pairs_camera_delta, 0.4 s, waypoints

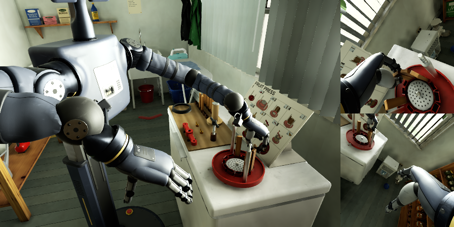R -28 165 425, 4 89 46, 99 -11 12, 96, tips 15 -12 123, 21 106 124, 4 106 125, -13 107 122, -28 104 102. L 345 142 839, 5 87 50, -96 -9 26, 11, tips 15 -33 125, 24 -59 125, 6 -58 125, -10 -43 56, -22 -42 51. Base. Camera 667, -5 -89 -46

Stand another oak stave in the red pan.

R: position x=+0 y=-1 z=+0 | L: position x=-1 y=-32 z=-6 rotation rx=-0.2 ry=+0.3 rz=-0.5 grip=+14 thumb thumb_x=+0 thumb_y=+6 thumb_z=+0 index index_x=+0 index_y=-7 index_z=+0 middle middle_x=+0 middle_y=-8 middle_z=+0 ring ring_x=+0 ring_y=+2 ring_z=+6 little little_x=+1 little_y=+2 little_z=+5 | base forward=+0 left=+0 turn_left=+0.0
